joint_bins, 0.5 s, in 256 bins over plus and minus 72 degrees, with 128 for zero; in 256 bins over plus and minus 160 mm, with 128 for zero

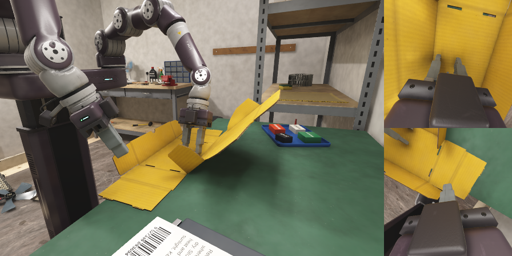R joints 14 43 12 113 -90 -23 40, 458 -199 946, 27 34 -90, 64 -77 -9, 0. L joints -11 67 8 73 -141 -34 69, 532 14 879, 1 -36 -93, -100 -2 0, 35. Torso joints 805. Base. Camera 796 -506 1126, -43 85 -29, 90 44 -2

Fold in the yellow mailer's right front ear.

128 116 134 147 117 131 112 0 128 128 128 128 128 128 128 98 128 128 128 128
